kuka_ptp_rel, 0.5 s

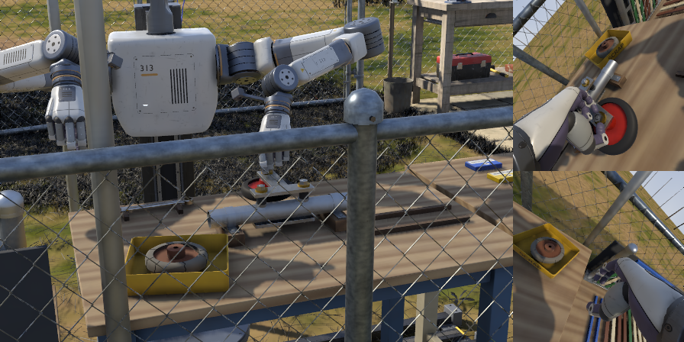R joints 99 47 -80 101 -111 82 -127, 609 -205 223, 0 0 -100, 100 0 0, 45, tips 15 17 124, 24 76 126, 6 77 125, -10 40 66, -21 39 59. L joints 122 65 -126 131 66 -52 55, 467 214 102, -1 0 -100, -94 34 1, 10, tips 17 -28 106, 17 -65 108, 6 -43 74, -10 -40 66, -22 -39 60. Torso joints 594. Base. Camera 2090 -86 651, -94 16 -31, 17 98 -2

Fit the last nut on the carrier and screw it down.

R: PTP_REL {A1 0.10, A2 -0.05, A3 0.03, A4 0.04, A5 0.04, A6 0.12, A7 0.05}
R: GRIP(44.5)
L: PTP_REL {A1 -10.41, A2 -19.17, A3 12.32, A4 -3.46, A5 4.82, A6 -42.03, A7 64.60}
L: GRIP(10.5)
L: SET_index({index_x 0.4, index_y 0.0, index_z -1.1})
